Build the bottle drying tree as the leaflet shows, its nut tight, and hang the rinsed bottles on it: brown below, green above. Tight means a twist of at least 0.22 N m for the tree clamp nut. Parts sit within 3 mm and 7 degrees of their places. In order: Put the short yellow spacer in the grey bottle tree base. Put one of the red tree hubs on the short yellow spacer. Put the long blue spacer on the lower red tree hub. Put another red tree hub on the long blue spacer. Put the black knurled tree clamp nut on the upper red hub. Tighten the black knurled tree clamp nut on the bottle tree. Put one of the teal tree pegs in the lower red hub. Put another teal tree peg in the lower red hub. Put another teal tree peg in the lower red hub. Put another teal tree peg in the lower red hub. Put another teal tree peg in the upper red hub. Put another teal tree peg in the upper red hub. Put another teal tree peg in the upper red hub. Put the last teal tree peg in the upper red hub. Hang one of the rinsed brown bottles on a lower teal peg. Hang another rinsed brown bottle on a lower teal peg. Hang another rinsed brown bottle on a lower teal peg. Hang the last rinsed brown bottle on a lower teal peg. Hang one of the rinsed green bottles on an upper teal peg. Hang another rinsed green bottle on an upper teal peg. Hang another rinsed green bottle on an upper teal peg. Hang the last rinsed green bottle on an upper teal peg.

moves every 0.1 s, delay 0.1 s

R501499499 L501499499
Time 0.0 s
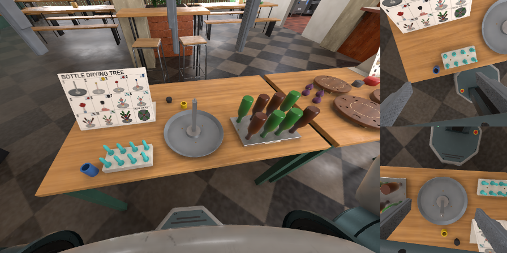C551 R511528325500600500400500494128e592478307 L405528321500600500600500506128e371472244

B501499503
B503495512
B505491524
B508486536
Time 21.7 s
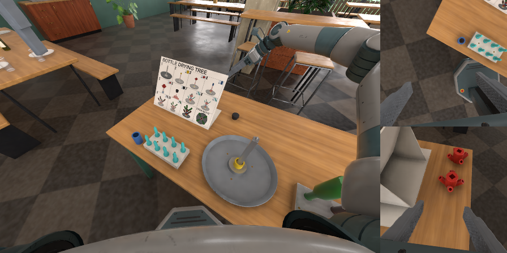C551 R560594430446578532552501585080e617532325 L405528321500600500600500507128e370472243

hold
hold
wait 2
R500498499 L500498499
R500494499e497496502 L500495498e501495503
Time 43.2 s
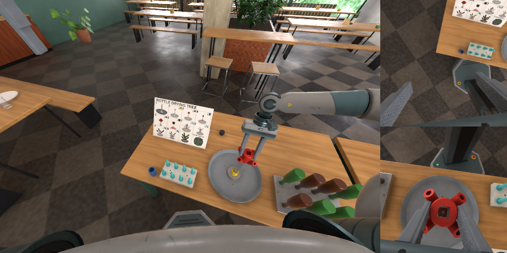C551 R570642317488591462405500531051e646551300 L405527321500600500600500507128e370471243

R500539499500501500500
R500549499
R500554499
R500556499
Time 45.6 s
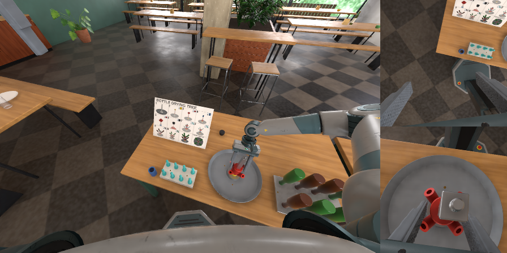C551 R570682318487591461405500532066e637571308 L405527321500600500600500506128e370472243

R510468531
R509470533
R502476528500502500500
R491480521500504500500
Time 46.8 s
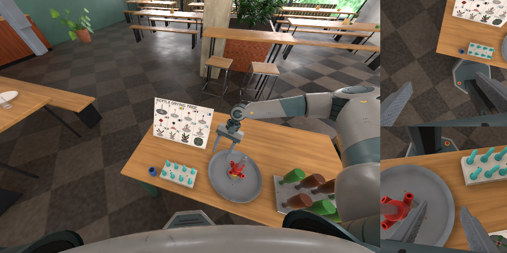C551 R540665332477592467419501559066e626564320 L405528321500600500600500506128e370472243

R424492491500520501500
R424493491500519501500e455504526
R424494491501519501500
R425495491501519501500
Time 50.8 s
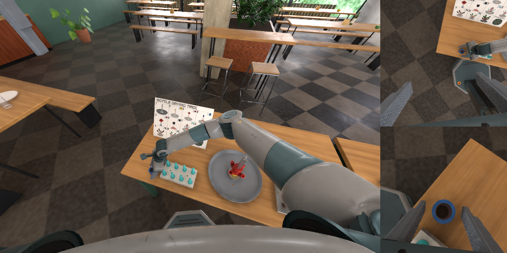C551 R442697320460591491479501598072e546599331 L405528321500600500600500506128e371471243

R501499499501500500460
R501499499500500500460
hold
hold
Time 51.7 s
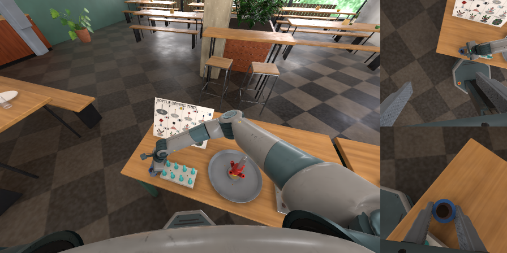C551 R442697320460591491479501598041e546599331 L405528321500600500600500507128e371471243

R501468499e502479510
R501455499e504470514
R501449499
R504450499
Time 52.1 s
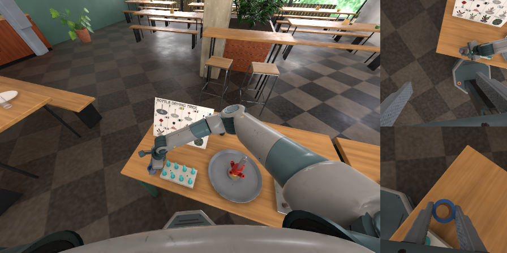C551 R442687320460591491479500598041e547594334 L405528321500600500600500507128e371471243

R514454500500498500500
R527458502500496500500
R543462504500494500500
R556464505500492500500e552468510
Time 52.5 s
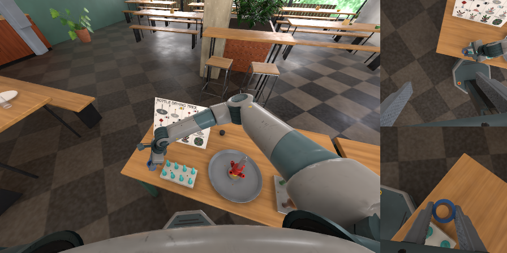C551 R447672321460591491477500597041e552584338 L405527321500600500600500506128e371471243

R565467506500491500500e560467507
R569468506499490500500e563465504
R570471506499490500500
R571472507499490499500
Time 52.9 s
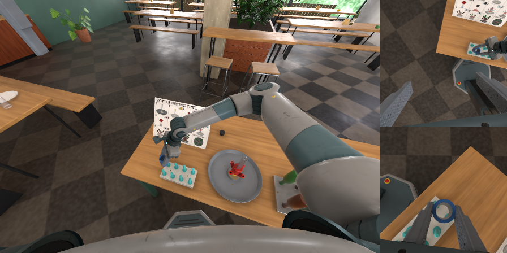C551 R466662323461591487468500595041e570574341 L405528321500600500600500506128e371471243

R571473507500490499500
R572474507500490499500
R573475506499490500500e566475481
R573476506499490500500e566475477
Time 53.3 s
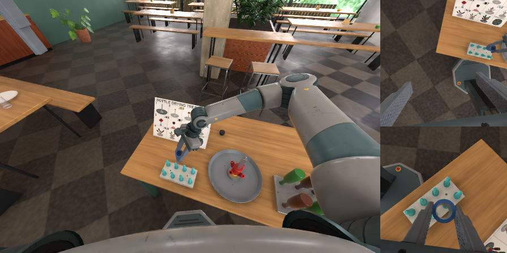C551 R489653325463592483458500591041e591564338 L405527321500600500600500507128e371471243

R573476507499490500500
R573477507500489499500
R573477507500489499500
R573477507500489499500
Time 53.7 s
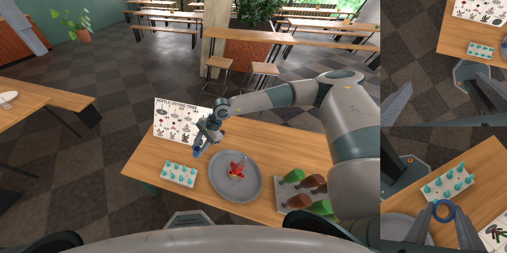C551 R512646328465591479448500586041e612557330 L405528321500600500600500506128e370472243

R573477507499490500500e553484463
R571477507499490500500
R565480506499491500500
R557482505500492499500
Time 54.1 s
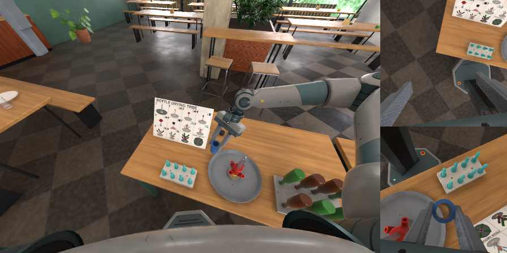C551 R534639330468591475439500579041e629552318 L405528321500600500600500507128e370472243

R543487504500494499500
R530490503500495499500
hold
R508497500
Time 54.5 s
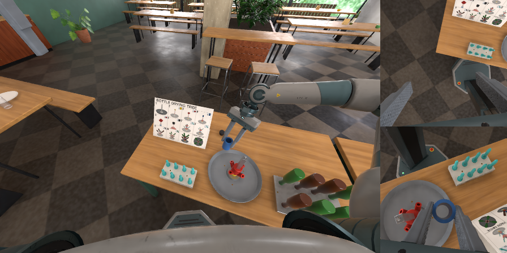C551 R548635332470591473434500575041e638550309 L405528321500600500600500506128e370472243

hold
R501499499
hold
hold
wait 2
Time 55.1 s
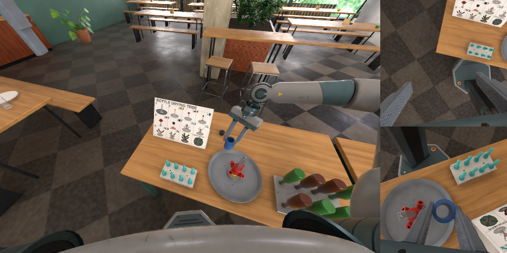C551 R549635332470592473433500574041e639550308 L405528321500600500600500506128e370472243

R499499499
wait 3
R505500495
R511500491
R523500483
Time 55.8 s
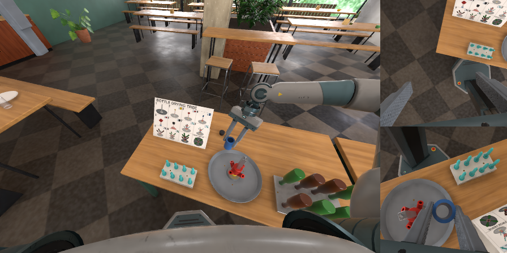C551 R549635332470592473433500574041e640550308 L405528321500600500600500507128e370472243

R533500477e524499470
R541500472
R543500470
R538501473
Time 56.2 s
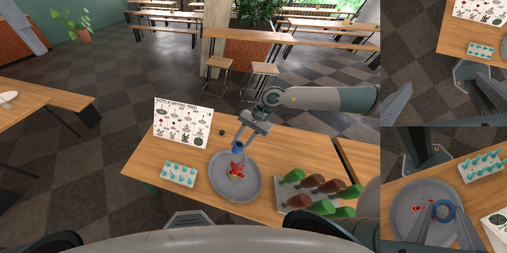C551 R559635325470592473433500574041e647550299 L405527321500600500600500507128e370472243

R530504479
R519508486
R509512493
R503513497
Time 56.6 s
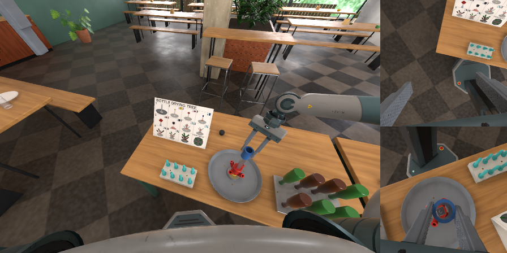C551 R569637319470591473433500574041e654551288 L405527321500600500600500507128e370472244

R501513499
R500511499
R500509499
hold
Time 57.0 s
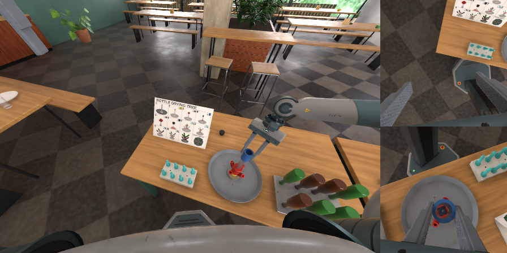C551 R569641318470591473433500574041e654553288 L405527321500600500600500506128e370472243

hold
hold
hold
R500505498
R500511498
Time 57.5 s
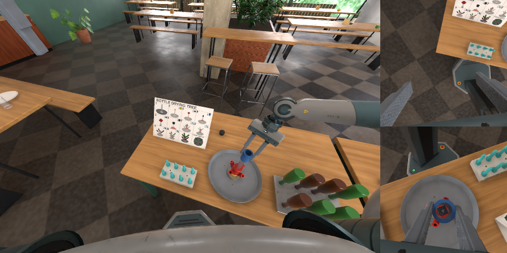C551 R569642318470592473433500574041e654553288 L405527321500600500600500506128e370472244

R500523499e496506507
R499533499e494510510
R499542499e492515512
R500547499e492517512
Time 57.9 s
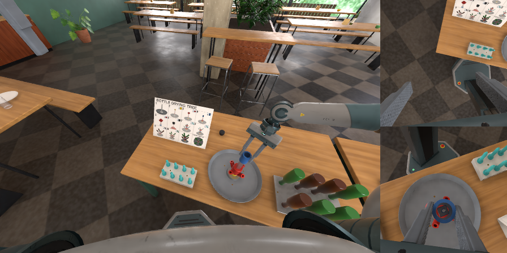C551 R569648318470591473433500574041e653555290 L405527321500600500600500506128e370472244

R500545499
R500540499
R500531499
R500523499
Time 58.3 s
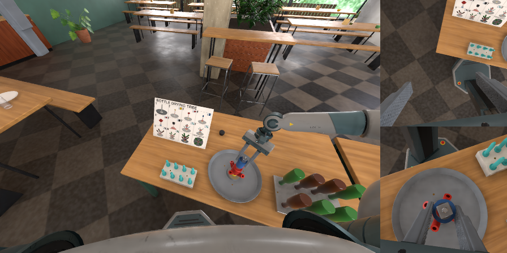C551 R569663318470591472433501574041e650561293 L405528321500600500600500506128e370472243

R500516499
R500511499
hold
R500504499
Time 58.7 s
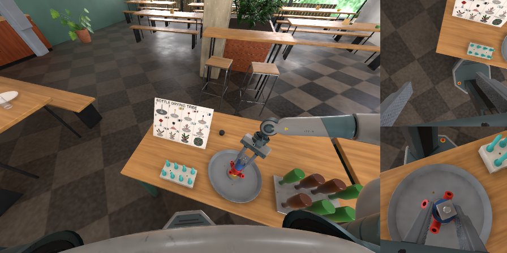C551 R569670318470591473433500574041e649564295 L405528321500600500600500507128e370472243

hold
hold
hold
R500503499500500500517
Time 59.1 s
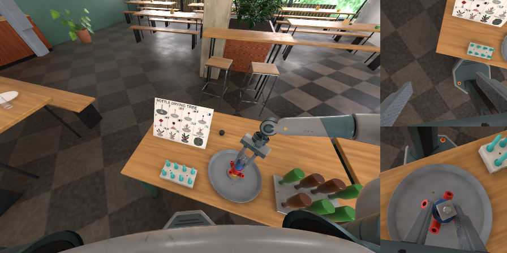C551 R569670319470591473433500574041e649564295 L405528321500600500600500507128e370472244

hold
R500501499
R501496500
R502492500
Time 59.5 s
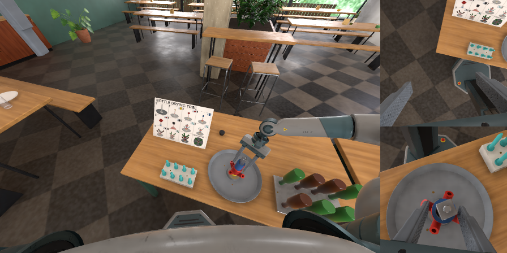C551 R569671318470591472433501574058e649565295 L405528321500600500600500507128e370472243

R503487502
R507478505
R510467509
R514457512e509481489
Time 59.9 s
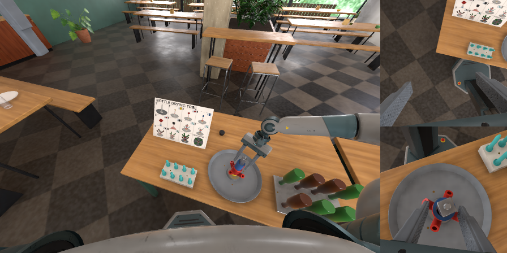C551 R570667319470591473433500574058e650563294 L405528321500600500600500506128e370472244

R515451514e509477489
R515450513
R514454511500500500500
R511464509
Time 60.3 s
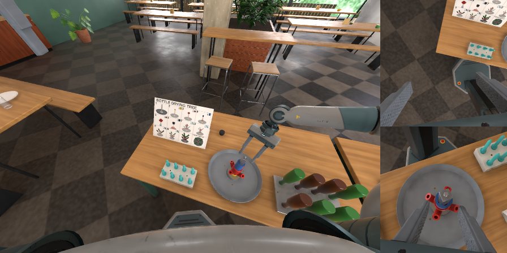C551 R575653324470592473433500574058e653556290 L405527321500600500600500507128e370472243

R508475506
R504486503
hold
hold
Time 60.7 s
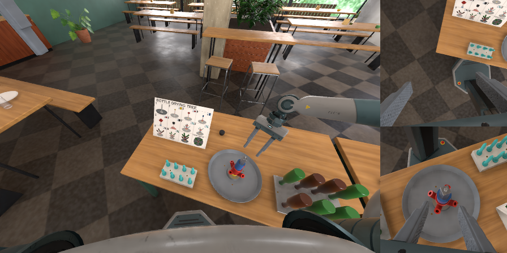C551 R578643326470592473433500574058e654553287 L405527321500600500600500507128e370472244

hold
R500499499
hold
B502502503
B508506514
B516513529
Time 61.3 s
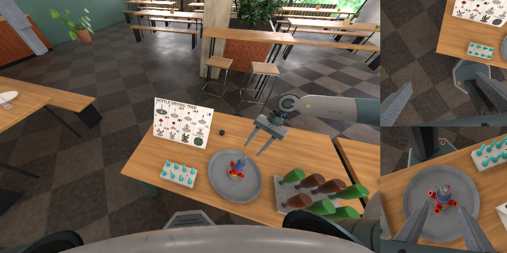C551 R578643326470591473433500574058e654553287 L405527321500600500600500507128e370472244

B524520544
B531526555
B536531565
B539535571
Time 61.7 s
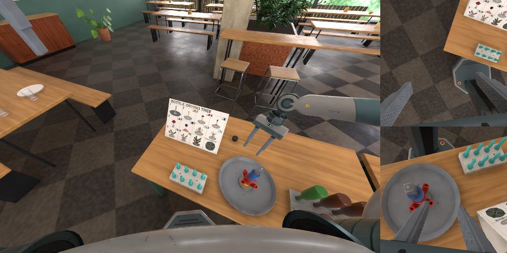C551 R577643327470591473433500574058e652553289 L404527322500600500600500507128e368472245

B540536574
B539534573
B536532569
B532528561
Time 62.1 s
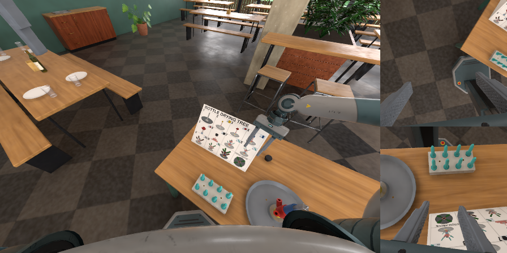C551 R578643326470591473433501574058e655553286 L405528321500600500600500506128e370472242

B526523549
B519516536
B511509521
hold
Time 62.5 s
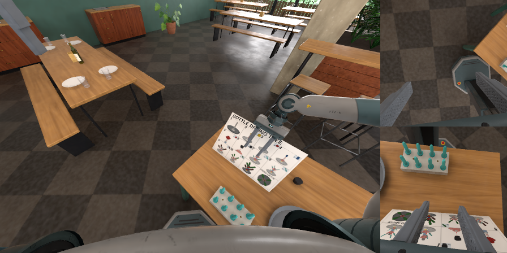C551 R579643325471592472433501574058e656553285 L405528320501600500600499506128e371472242

hold
hold
hold
hold
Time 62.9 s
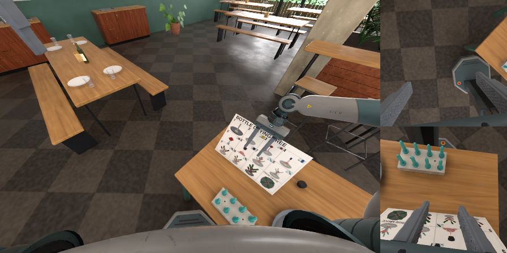C551 R578643326470592473433500574058e654553287 L405527320500600500600500506128e369472244

hold
hold
hold
hold
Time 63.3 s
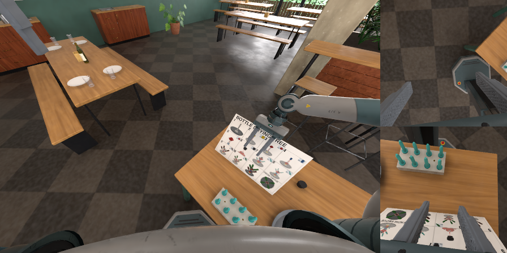C551 R578643326470591473433501574058e655553287 L405528321500600500600500507128e371472243

hold
hold
hold
hold
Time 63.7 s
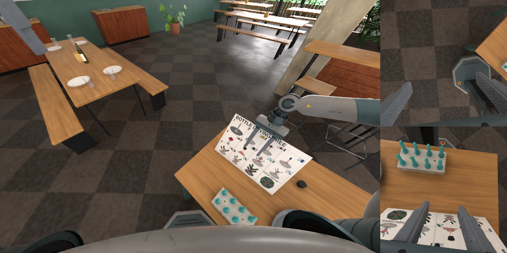C551 R578643326470591473433500574058e654553287 L405527321500600500600500506128e370472244

R500493499500500500522
R501484500500501500500
R503469505501505499500
R505458512501511498500
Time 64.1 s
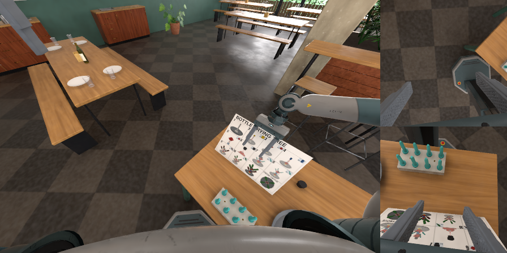C551 R578641326470591473433500575080e655552286 L405527321500600500600500506128e370472243

R510453522501519496500
R514455531501526495500
R518462537501530494500
R519470539501532493500e500488499
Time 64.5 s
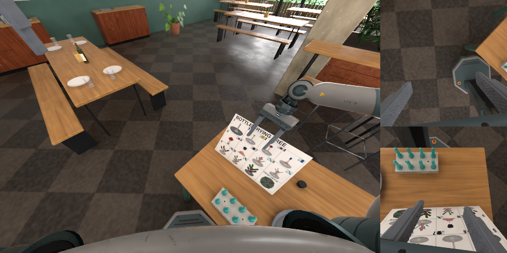C551 R581628333469593479447501585080e656549283 L405527321500600500600500507128e370472244

R520478540501533493500e499488501
R520484540502533493500
R520490540502533494500
R520494540502533494500
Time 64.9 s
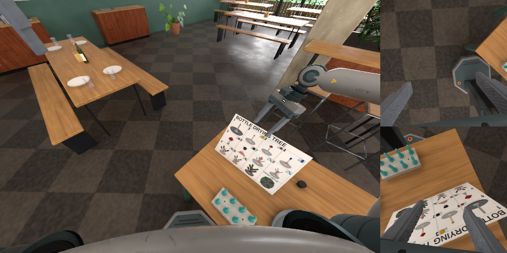C551 R588620345471595491481503598080e656545282 L405527321500600500600500507128e370472244

R520499540502534495500
R521504541503534496500
R521510541503534498500
R521515541503534499500e495502510
